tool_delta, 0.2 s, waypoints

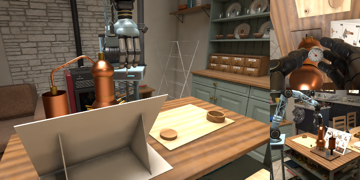R -39 89 731, -1 100 -1, 34 -1 -94, 29, tips 0 -25 176, 30 18 177, 0 26 179, -30 18 177. Camera 436, -1 28 96, 100 3 0

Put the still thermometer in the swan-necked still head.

R471504446500500501485t500505499i500500500m500490498r500500500
